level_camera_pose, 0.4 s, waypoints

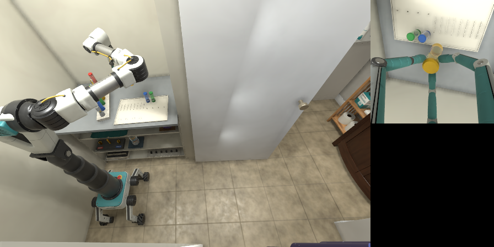R -478 708 965, 15 98 10, -92 10 38, 26, tips 0 -20 198, 16 10 198, -17 10 199. Base. Camera 998, -8 81 59, 100 9 0
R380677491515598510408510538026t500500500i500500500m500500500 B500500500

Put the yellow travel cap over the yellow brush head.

R341661498509598516400509502011t500512497i485492494m516490494
